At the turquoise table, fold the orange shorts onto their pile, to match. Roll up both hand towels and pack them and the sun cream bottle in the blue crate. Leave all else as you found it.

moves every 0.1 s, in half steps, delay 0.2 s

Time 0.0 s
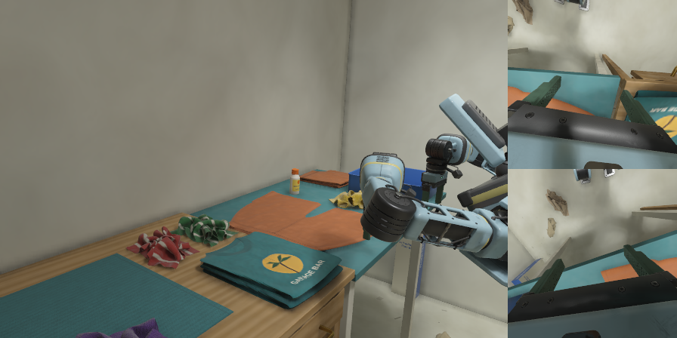C514 R663615598499600499426499432110e728572640 L590615532500600500426500433110e569572459

hold
R500496500 L500496500
R500488500e495510502 L500488500e497506503
R500476500e490510502 L500476500e495506506
R500466500e492500498 L500466500e496494505
R500458500502500501500e493488497 L500458500e497484507
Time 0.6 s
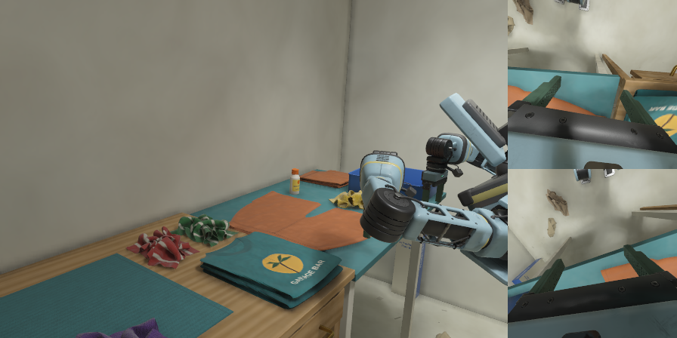C514 R663612598499600499426499433110e727573640 L590612532501600500425501433110e568572459

R501450498e494480495 L500448500501500503500e498480508
R500448500e494474495 L500448500e499476506
R500450500e495472496 L500450500e501470507
R500458500e498472495 L500458500e501472503
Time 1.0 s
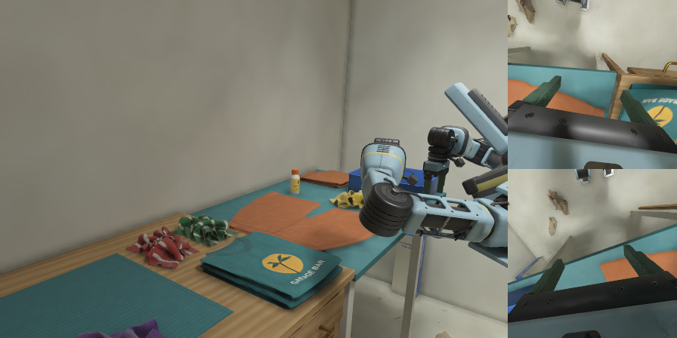C514 R663603598499600500426499433110e726570639 L590603532500600501426500433110e568569460

R500458500e498470495 L498456499e501470503
R500456500e498466495 L500456500e501468503
R500454500e500464496 L500454500e501464503
R500456500e500466496 L500456500e501464503
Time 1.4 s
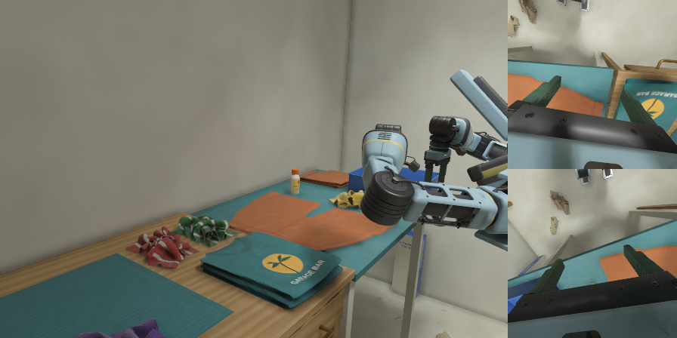C514 R663592598499600500426499433110e725562638 L590592532500600501426500433110e568561462

R500458500e499466493 L500458500e501468503
R500458500e501466494 L500458500e504468502
R500454500e502462492 L500454500e504464502
R500454500e503460493 L500452500502500501500e504462500
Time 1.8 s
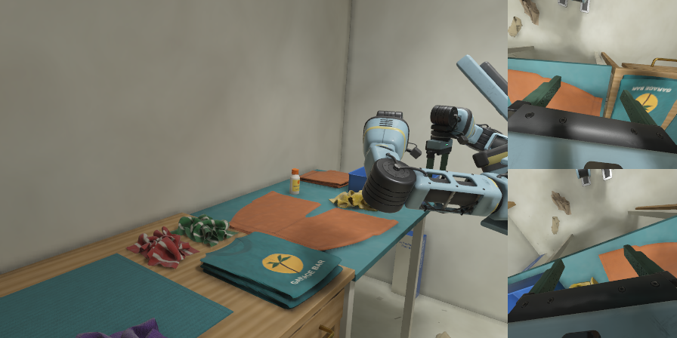C514 R663583598499600500426499433110e725556637 L590583532500600500426500433110e569556462

R500456500e503462493 L500456500e504464500
R500462500e503466493 L500462500e505468502
R500464500e504468491 L500464500e505470502
R500462500e505464489 L500462500e508466502
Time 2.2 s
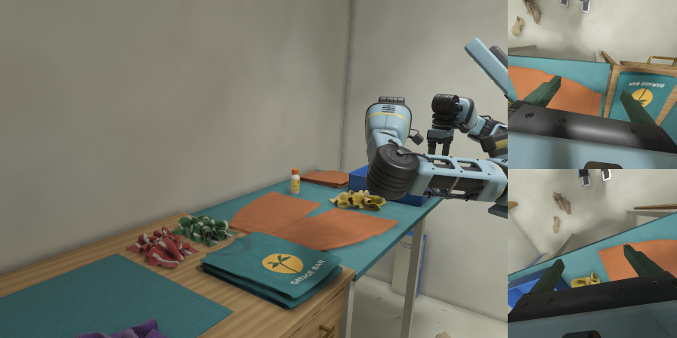C514 R663574598499600500426499433110e726548635 L590574532500600501426501433110e570548462

R500464500e506464487 L500462500e509466500
R500472500e508468486 L500472500498500499500e509470500
R500484500e508480488 L499484502e509482500
R500496500498500499500e503496493 L499496502498500499500e505500504
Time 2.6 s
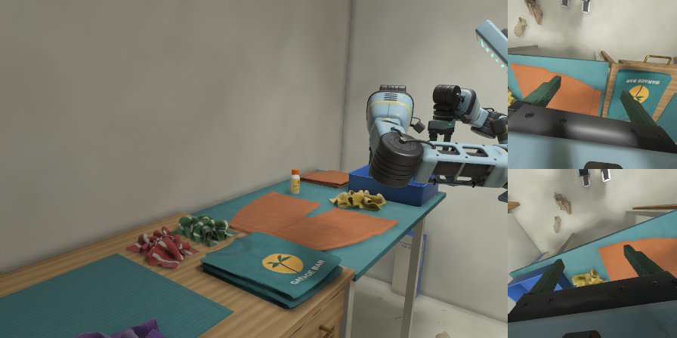C514 R663566598499600500426499433110e727541633 L590566532500600501426501433110e571541462

R499504502e499506497 L499504502
hold
hold
hold
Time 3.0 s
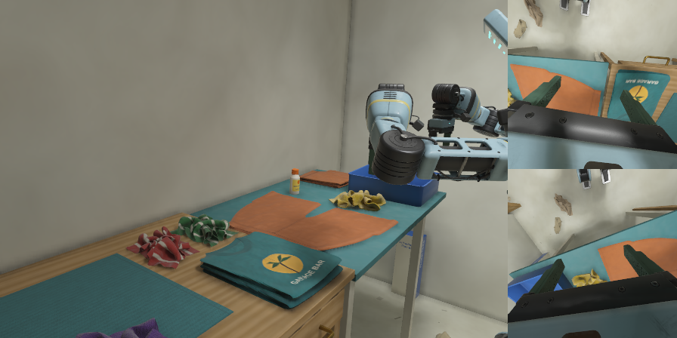C514 R663566598499600499426499433110e728539631 L590566533500600500426500433110e573539463

hold
B505499502
B516498506
B530496512
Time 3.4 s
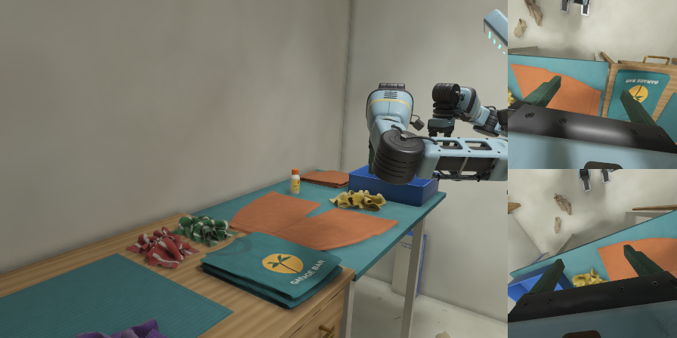C514 R663565598499600499426499433110e728539631 L590565533500600500426500433110e573539463

B542494517
B553492521
L497500503 B559492523
B561492524
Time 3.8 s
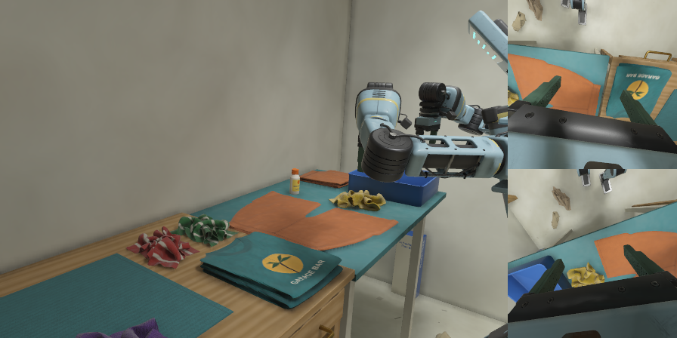C514 R649565610499600499429499429110e712539646 L579565541500600500429500430110e565539471

B559492524
B554492522
B546494518
B534495514
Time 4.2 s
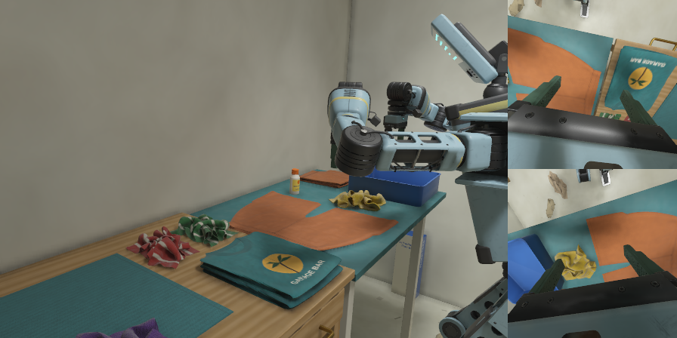C514 R626565627499600499435499424110e687539667 L561565553500600500434500425110e553539481

B520497509
hold
hold
hold
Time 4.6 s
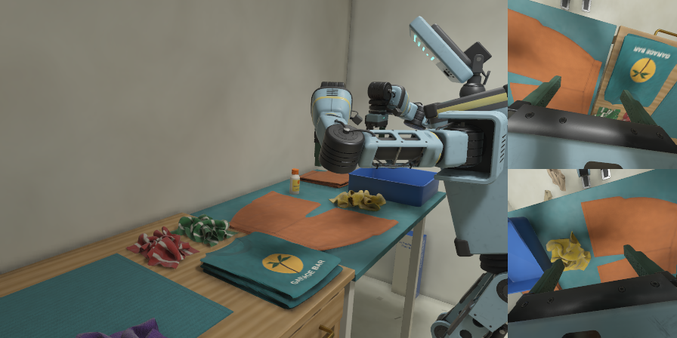C514 R617566633500600499437499422110e676539675 L554566557501600500436500423110e548539485

hold
hold
hold
hold
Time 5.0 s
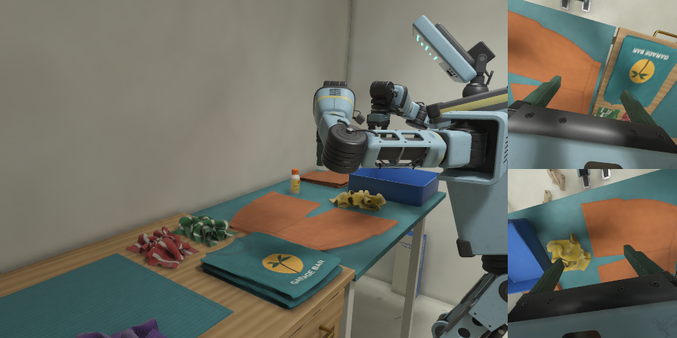C514 R618565632499600499437499422110e677539675 L555565556500600500436500423110e548539485

hold
hold
hold
R504520495500514500495e509498504 L499520502500486500495e502498492
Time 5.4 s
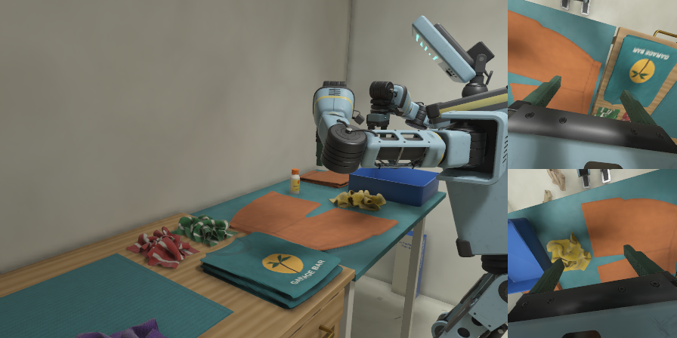C514 R618565632499600499437499422110e676539675 L555565556500600500436500423110e548539485

R509542489500526500490e516494507 L499542502500474500490e503496484
R510552487500532500500e518492508 L499550502500468500500e504496482
R509548489500534500494e517494506 L499550502500468500494e502498486
R509548489500534500500e512504503 L497550501500468500500e503506488
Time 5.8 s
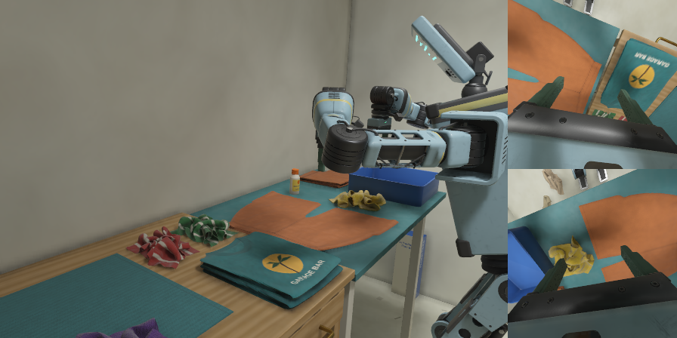C514 R619572630499600499426499433100e679538676 L555572557500600500449500414100e548539483

R510550487500532500495 L497550503502468501495
R510552487500532500500 L498550504502468501500
R509552489500532500495 L499548502500468500495
R509548489500532500500 L499548502501468498500
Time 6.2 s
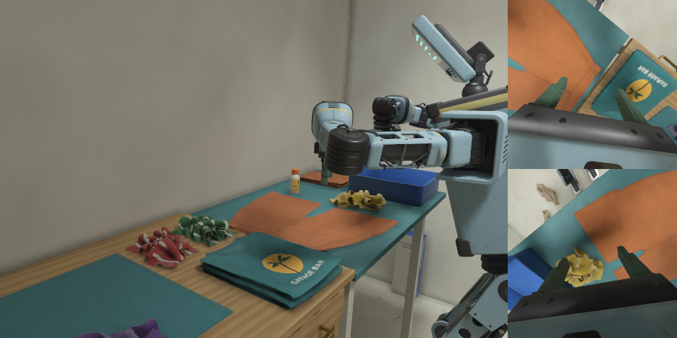C514 R621582628500600499413499451089e681539676 L554582557500600500468500405089e549540481

R512550488500532500495 L498550504501468498495
R510550487500532500500 L497550503500468500500
R509550489500532500494 L499550502500468500494
R509550489500532500500 L499548502502468501500
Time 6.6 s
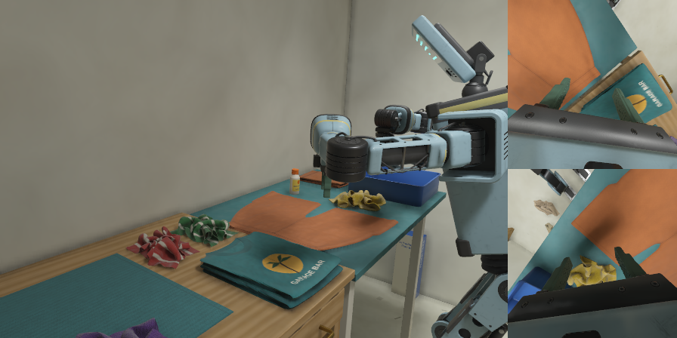C514 R623593625500600499404499473079e682545677 L554593558501600500492500400079e549545481

R510550487500532500495 L497548503502468501495
R510550487502532501500 L497548503500468500500
R510550487502532501495 L498550504500468500495e501514503
R509550489500532500500 L499550502500468500500e501512503
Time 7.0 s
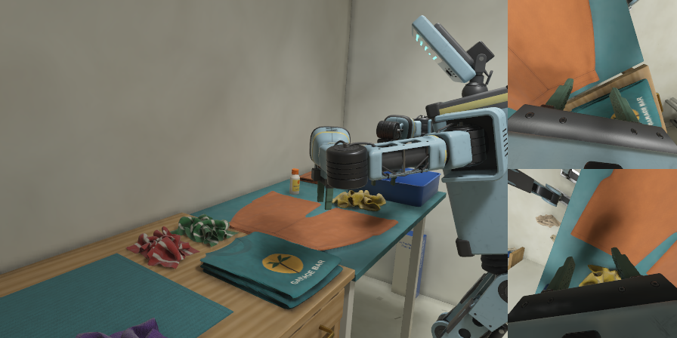C514 R626603623500600500400500497068e682551676 L554603558500600500516500401068e550549480

R509548489500532500495 L499548502500468500495
R512550488500532500500 L499550502500468500500
R510550487500532500494 L497550503500468500494
R509550489500532500500e504526495 L497550503500468500500
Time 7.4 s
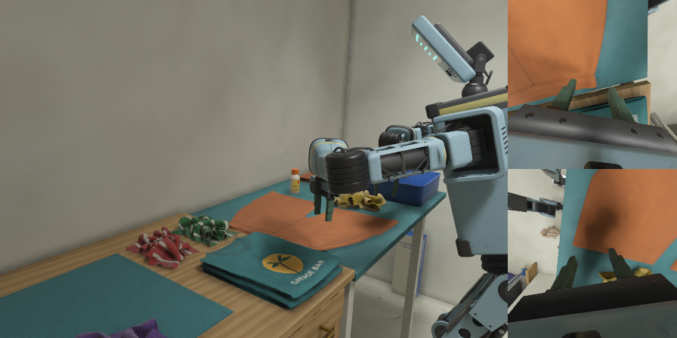C514 R628614620500600500402500521058e683558675 L554614558500600500539500408058e550553481

R509550489502532501495 L498550504502468501495
R512550488502532501500 L498550504502468501500
R512550488500532500495 L499548502500468500495
R509550489500532500500 L499548502500468500500
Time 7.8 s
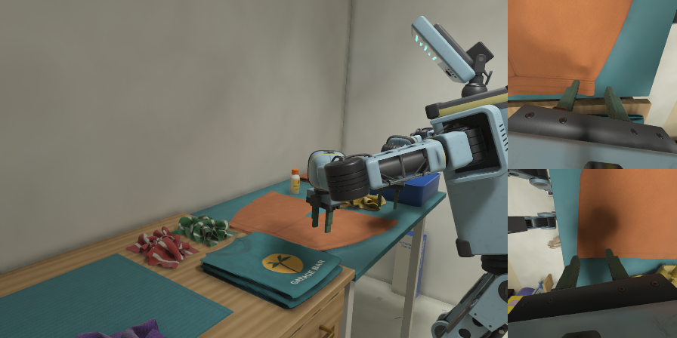C514 R630625618500600500410500544047e684565674 L553625559500600500560500420047e550558482

R509546489500530500500 L497546503500470500500
R506528492499518502500 L497530501500480500500
R502510496
hold
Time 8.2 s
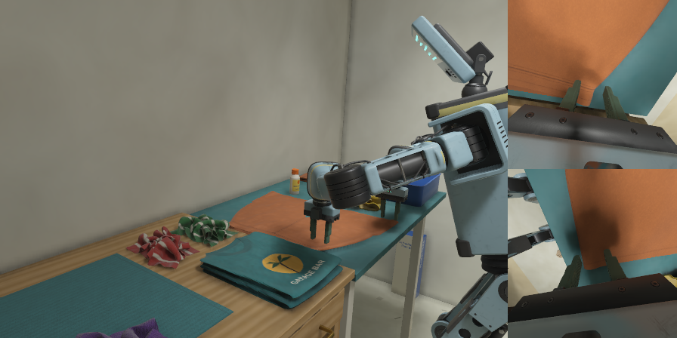C514 R632635615501600500422501563042e685572671 L553635559500600500576499435042e551563483

hold
R503506499 L500506500
R505514498501500498500 L503512499
R506518496 L503516497
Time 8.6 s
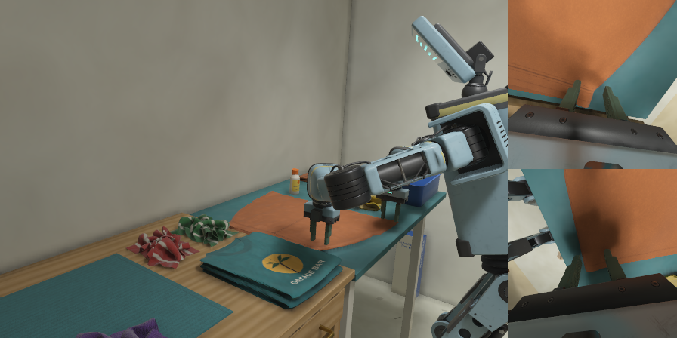C514 R632635615500600500423500564042e686573671 L553635559500600500577500436042e552563484

R506516496 L503516497e499500502
R506516496 L503518499
R506514496 L503514499
R503508497 L501508498
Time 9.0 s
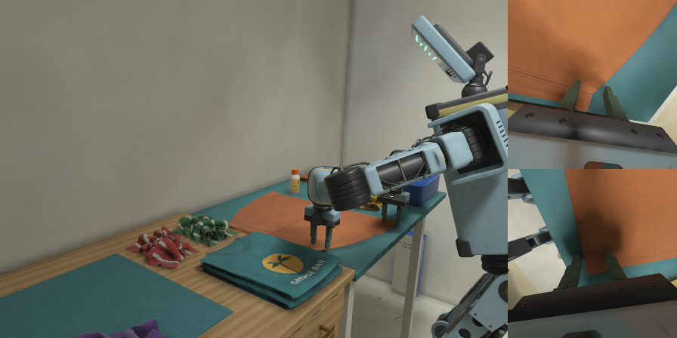C514 R634639614501600500423500564042e686575670 L553639559500600500577500436042e552564484

hold
hold
hold
R500504500 L502504501
R500506500 L502506501501502503500
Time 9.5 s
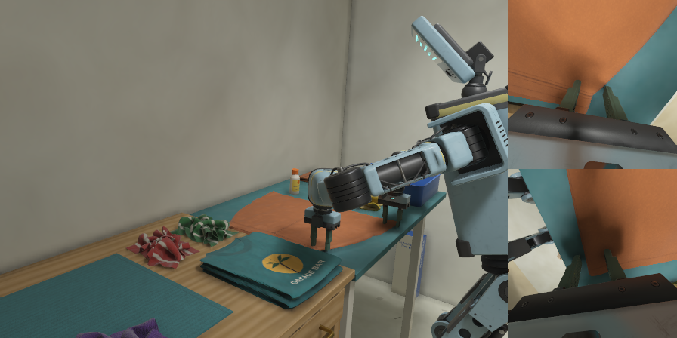C514 R634640614500600500423500564042e687576670 L553640559500600500577500436042e552565484

R501508498 L500506500
R501510498500500500500 L500506500
hold
hold
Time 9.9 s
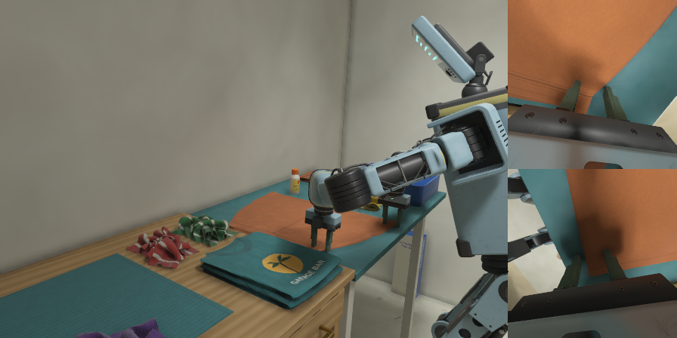C514 R634641614500600500423500564042e687576670 L554641559499600500576501436042e552565484

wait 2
L497502501499498497500
R501510498498500499500 L497504501
hold
L498504499
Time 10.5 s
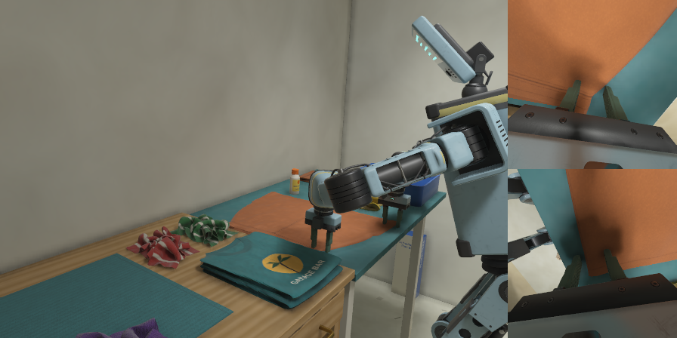C514 R634641614499600501423499564042e687576670 L554642559500600500577500436042e552565484

hold
hold
L498506499
R501510498499500497495 L498506499500500500494
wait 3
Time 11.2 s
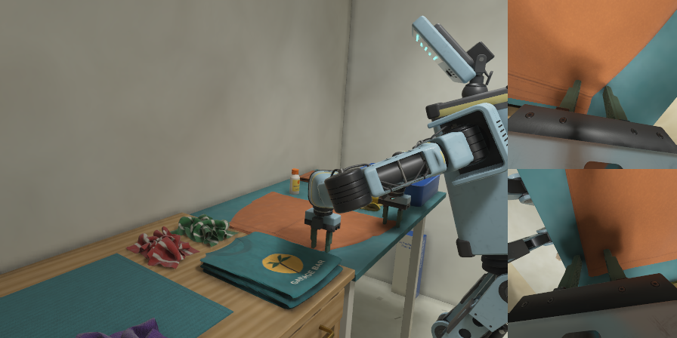C514 R634641614498600501423498564038e687576670 L554642559500600501577501436037e552565484

R503510497497498497494 L501506498498498499495
hold
L501506498499500497500
hold
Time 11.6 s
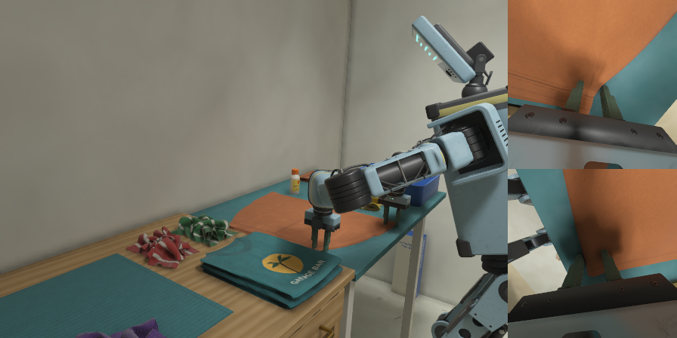C514 R634641614499600501423498564033e687576670 L553642559499600501577501437032e552566484

R503512497499500497493 L501506498498500499494
L501506498498500499500
hold
hold
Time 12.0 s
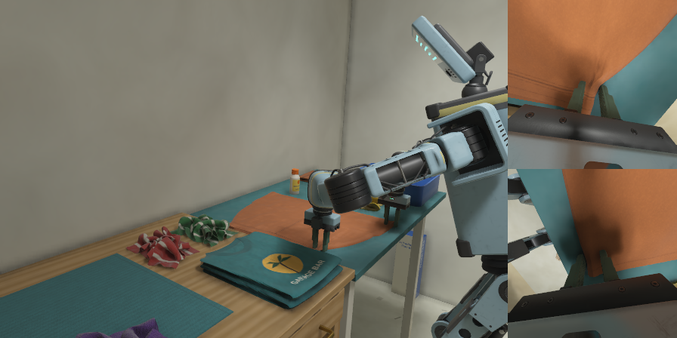C514 R634641614498600501423498564027e687576670 L553642559500600500577501437026e552566484

R505510498497500497493 L502506496498500499495
hold
hold
R505512498499500497494 L502506496499500497494
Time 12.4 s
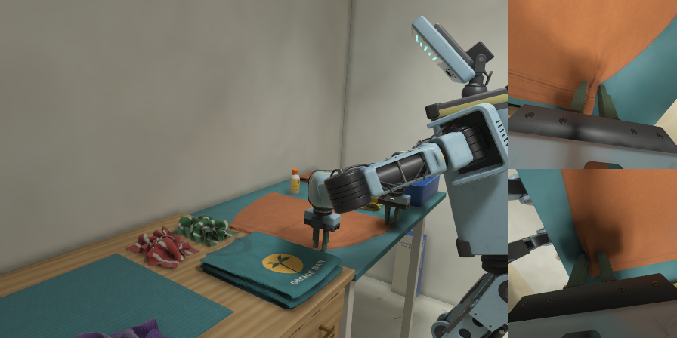C514 R634641614498600501423498564022e687576670 L553642559500600500577501437022e552566484

hold
hold
hold
R505512498500500496493 L501506498498500499494
hold
